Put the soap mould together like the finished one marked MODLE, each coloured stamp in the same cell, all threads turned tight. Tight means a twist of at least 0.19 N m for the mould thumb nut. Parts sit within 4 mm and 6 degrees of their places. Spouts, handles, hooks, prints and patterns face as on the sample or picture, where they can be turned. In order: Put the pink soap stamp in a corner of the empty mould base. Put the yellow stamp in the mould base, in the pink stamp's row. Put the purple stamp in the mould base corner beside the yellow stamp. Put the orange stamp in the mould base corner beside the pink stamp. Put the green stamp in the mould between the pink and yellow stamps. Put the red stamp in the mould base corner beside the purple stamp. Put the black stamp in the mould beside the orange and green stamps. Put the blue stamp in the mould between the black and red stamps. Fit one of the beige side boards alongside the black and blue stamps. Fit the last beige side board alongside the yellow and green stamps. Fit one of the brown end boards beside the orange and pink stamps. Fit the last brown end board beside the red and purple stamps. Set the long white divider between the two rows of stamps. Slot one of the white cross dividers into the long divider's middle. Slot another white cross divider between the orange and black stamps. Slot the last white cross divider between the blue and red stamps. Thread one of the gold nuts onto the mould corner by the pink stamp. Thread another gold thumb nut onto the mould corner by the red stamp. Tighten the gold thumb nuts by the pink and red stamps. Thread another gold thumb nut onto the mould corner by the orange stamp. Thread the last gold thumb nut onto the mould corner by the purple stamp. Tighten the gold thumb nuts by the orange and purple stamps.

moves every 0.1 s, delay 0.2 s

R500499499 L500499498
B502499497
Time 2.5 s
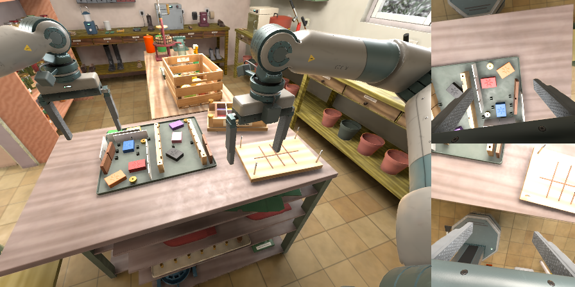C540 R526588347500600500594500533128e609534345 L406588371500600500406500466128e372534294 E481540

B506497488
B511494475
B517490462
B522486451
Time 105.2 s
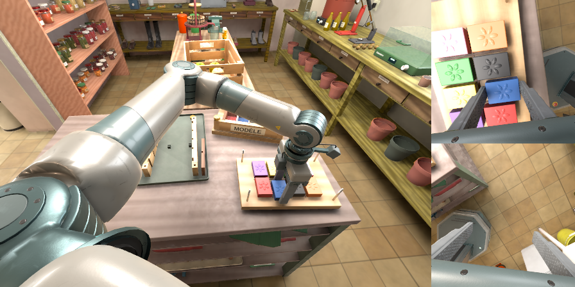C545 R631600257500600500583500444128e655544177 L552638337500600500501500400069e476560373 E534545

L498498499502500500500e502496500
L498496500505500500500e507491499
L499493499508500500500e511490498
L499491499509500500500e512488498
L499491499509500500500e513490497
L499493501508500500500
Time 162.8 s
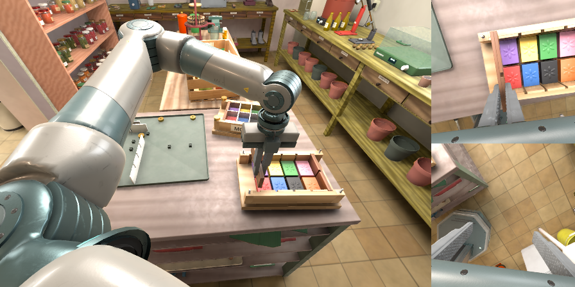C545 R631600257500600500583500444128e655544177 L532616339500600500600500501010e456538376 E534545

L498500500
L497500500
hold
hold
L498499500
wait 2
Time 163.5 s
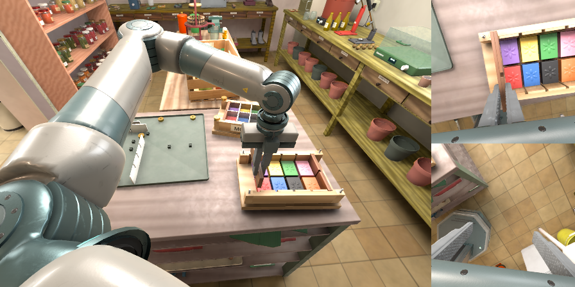C545 R631600257500600500583500444128e655544177 L531616340500600500600500501010e455538376 E534545

L498504499
L498508499
L498512498
L498511499
L498510499
L499508500
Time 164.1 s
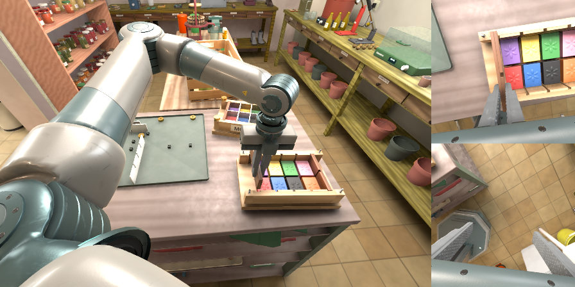C545 R631600257500600500583500444128e655544177 L531619339500600500600500501010e455540376 E534545

L499505499
hold
hold
hold
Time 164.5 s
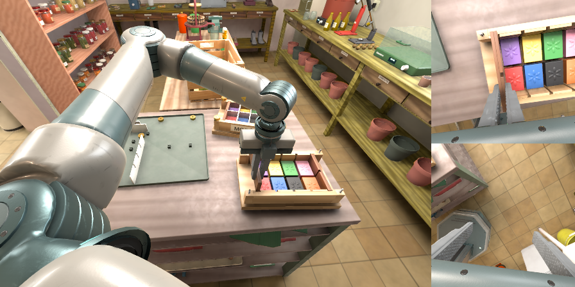C545 R631600257500600500583500444128e655544177 L531621339500600500600500501010e456542376 E534545

L498505500
L498511500
L498518500
L497521500
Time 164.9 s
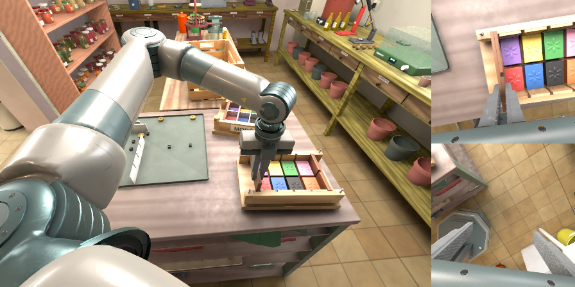C545 R631600257500600500583500444128e655544177 L531623339500600500600500501010e455543376 E534545

L498521500
L498519499
L498515499
L498511499
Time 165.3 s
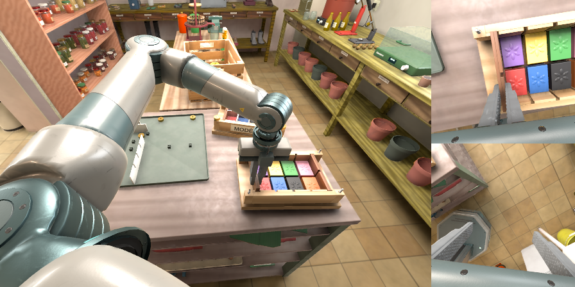C545 R631600257500600500583500444128e655544177 L531630339500600500600500501010e456547376 E534545

L498506500
hold
hold
L498501500500500500510
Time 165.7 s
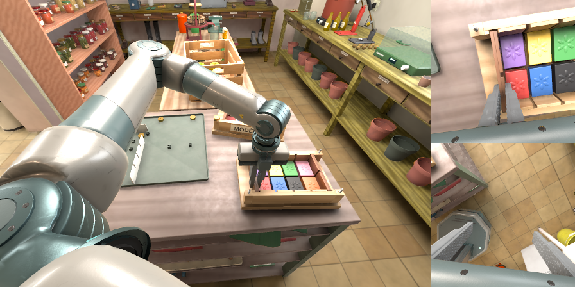C545 R631600257500600500583500444128e655544177 L531633339500600500600500501010e456549377 E534545

L498501500500500500509
hold
hold
L499498499
L499493499
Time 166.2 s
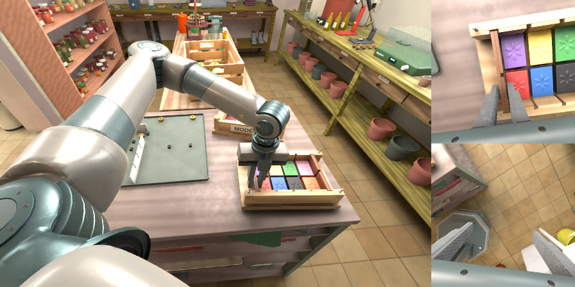C545 R631600257500600500583500444128e655544177 L531633339500600500600500501019e456549376 E534545

L499484499e502488499
L499469500
L496456501
L482454505
